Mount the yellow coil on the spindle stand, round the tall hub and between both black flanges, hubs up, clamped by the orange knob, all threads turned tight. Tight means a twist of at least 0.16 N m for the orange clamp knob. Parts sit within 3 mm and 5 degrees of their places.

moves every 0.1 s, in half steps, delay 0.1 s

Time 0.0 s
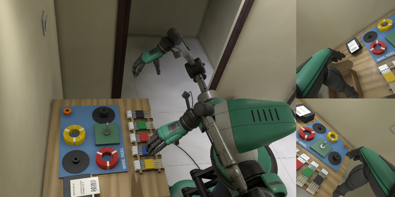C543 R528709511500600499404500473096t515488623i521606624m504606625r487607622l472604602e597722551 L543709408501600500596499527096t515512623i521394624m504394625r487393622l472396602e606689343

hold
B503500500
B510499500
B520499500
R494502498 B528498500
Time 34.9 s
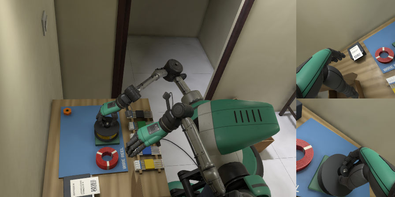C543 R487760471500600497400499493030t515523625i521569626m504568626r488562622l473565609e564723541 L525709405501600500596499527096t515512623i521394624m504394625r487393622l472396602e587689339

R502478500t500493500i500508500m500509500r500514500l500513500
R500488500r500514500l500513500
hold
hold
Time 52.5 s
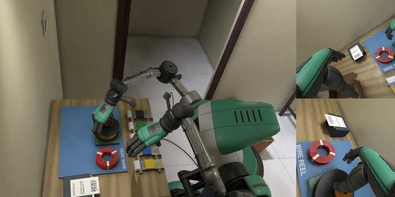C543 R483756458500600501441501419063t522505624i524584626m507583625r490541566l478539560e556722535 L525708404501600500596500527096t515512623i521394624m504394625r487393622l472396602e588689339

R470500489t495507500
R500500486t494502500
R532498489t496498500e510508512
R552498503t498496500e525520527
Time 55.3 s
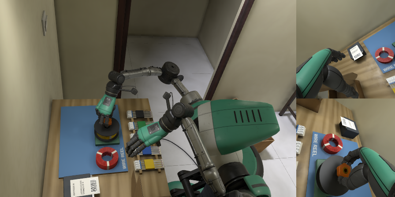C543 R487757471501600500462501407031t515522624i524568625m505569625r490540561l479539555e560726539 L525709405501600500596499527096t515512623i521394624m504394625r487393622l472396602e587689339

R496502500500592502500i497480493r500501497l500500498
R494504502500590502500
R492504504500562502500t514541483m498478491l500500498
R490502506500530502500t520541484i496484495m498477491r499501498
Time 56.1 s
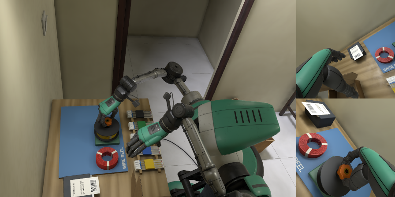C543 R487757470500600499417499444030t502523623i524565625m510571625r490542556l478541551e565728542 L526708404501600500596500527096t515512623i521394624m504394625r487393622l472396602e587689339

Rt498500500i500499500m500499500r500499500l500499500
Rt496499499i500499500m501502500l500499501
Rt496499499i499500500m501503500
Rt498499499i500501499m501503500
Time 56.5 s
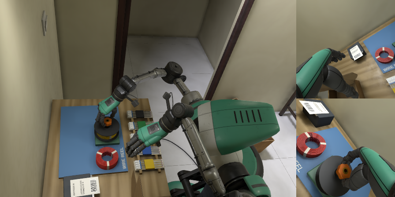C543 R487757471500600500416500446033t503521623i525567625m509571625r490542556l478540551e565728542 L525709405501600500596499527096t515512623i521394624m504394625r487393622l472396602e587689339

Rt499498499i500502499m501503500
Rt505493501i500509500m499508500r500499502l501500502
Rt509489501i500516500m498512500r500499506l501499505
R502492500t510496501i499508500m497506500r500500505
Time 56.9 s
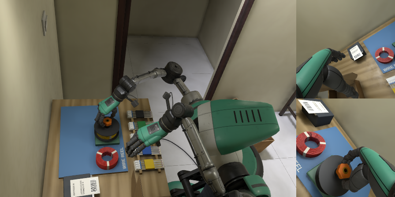C543 R487757471500600500416500446040t502518622i525571625m510576625r490541557l478540552e565728542 L525709405501600500596499527096t515512623i521394624m504394625r487393622l472396602e587689339

R502480500t508495501i499507500m498507500r500500503
R504460504500502500500t505492501i499509501m498510501r500500502l500500502
R512440512500508500500t503487500i500513500m499514500r500500502e498494498
R529434529500516500500t502490500i500509500m499509500r500500502l500500502
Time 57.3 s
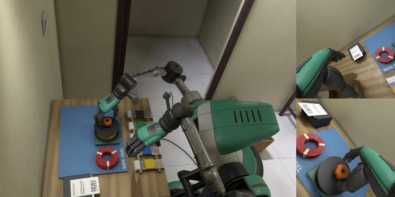C543 R487752472500600500415500447067t514507624i524587626m507590626r490541563l478539557e565727542 L525709405501600500596499527096t515512623i521394624m504394625r487393622l472396602e587689339

R549444551500528500500t501495500m500502500r500500502
R566452566500536500500m500498500r500500502l501500501
R572456572502540500500r500500502l501500501
R568460568502538498500
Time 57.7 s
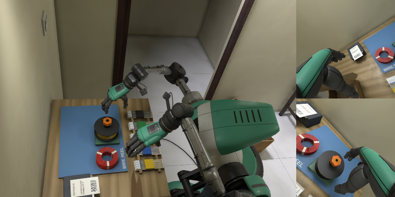C543 R497741482499600499406499465080t515499624i524594625m506595625r490541565l479539559e570730545 L525709405501600500596499527096t515512623i521394624m504394625r487393622l472396602e587689339

R560464560502534498500
R549472549500526498500
R535480535500516498500
R521490521502508498500
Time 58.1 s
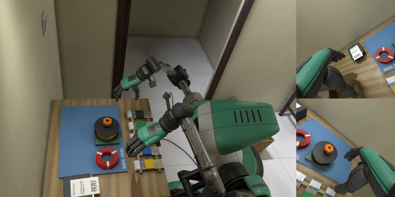C543 R508735493500600499401500485080t515499624i524594625m506594625r490541566l479539559e576737548 L525709405501600500596499527096t515512623i521394624m504394625r487393622l472396602e587689339

hold
hold
R500500498500500500500
hold
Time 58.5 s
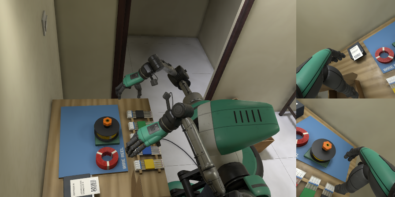C543 R510734495500600500401500487080t515499624i524594625m506594625r490541566l479539559e577738548 L525709405501600500596499527096t515512623i521394624m504394625r487393622l472396602e587689339

hold
hold
hold
hold
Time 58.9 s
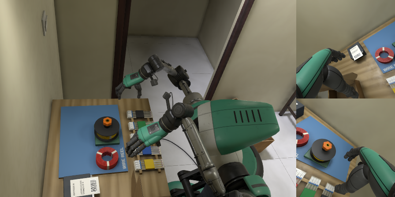C543 R510734495500600500401500487080t515499624i524594625m506594625r490541566l479539559e577738548 L525709405501600500596499527096t515512623i521394624m504394625r487393622l472396602e587689339

hold
hold
hold
hold
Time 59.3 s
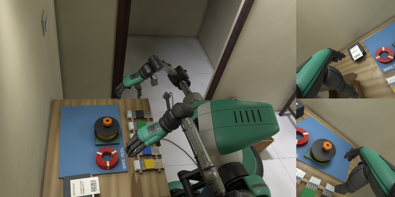C543 R510734495500600500401500487080t515499624i524594625m506594625r490541566l479539559e577738548 L525709405501600500596499527096t515512623i521394624m504394625r487393622l472396602e587689339

done
